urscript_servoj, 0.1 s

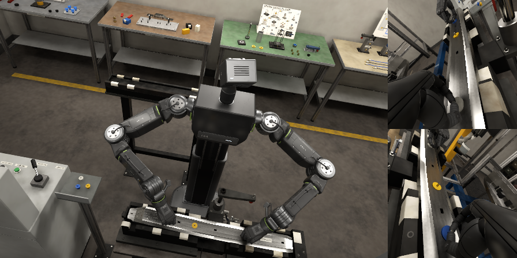R joints 58 56 -72 112 69 -51 3, 489 -150 154, 0 0 -100, 63 78 0, 0, tips 14 33 91, 16 45 92, 5 38 53, -9 36 47, -18 35 43. L joints 57 62 -73 105 88 -48 -27, 484 203 138, 0 0 -100, -46 89 0, 0, tips 15 -33 91, 16 -45 92, 5 -38 52, -8 -36 47, -18 -35 43. Torso joints 939. Base. Camera 978 -84 1287, -68 -3 -73, -16 98 11
servoj([1.0073, 0.9846, -1.2580, 1.9546, 1.1982, -0.8822, 0.0505]) # right
rq_move(255) # right
set_thumb([0.014, 0.033, 0.091]) # right
set_index([0.016, 0.045, 0.092]) # right
set_middle([0.005, 0.038, 0.053]) # right
set_ring([-0.009, 0.036, 0.047]) # right
set_little([-0.018, 0.035, 0.043]) # right
servoj([0.9933, 1.0805, -1.2681, 1.8405, 1.5405, -0.8396, -0.4762]) # left
rq_move(255) # left
set_thumb([0.015, -0.033, 0.091]) # left
set_index([0.016, -0.045, 0.092]) # left
set_middle([0.005, -0.038, 0.052]) # left
set_ring([-0.008, -0.036, 0.047]) # left
set_little([-0.018, -0.035, 0.043]) # left
set_torso([0.939])
set_base([0.000, 0.000, 0.0000])

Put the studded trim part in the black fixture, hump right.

servoj([0.9939, 0.9811, -1.2628, 1.9489, 1.1835, -0.8692, 0.0515]) # right
set_thumb([0.021, 0.055, 0.075]) # right
set_index([0.022, 0.025, 0.073]) # right
set_middle([0.005, 0.037, 0.054]) # right
set_ring([-0.009, 0.036, 0.046]) # right
set_little([-0.018, 0.034, 0.043]) # right
servoj([0.9810, 1.0751, -1.2718, 1.8294, 1.5349, -0.8267, -0.4843]) # left
set_thumb([0.020, -0.055, 0.075]) # left
set_index([0.021, -0.025, 0.074]) # left
set_middle([0.005, -0.037, 0.053]) # left
set_ring([-0.009, -0.036, 0.047]) # left
set_little([-0.018, -0.034, 0.044]) # left
set_base([0.000, 0.000, -0.0003])
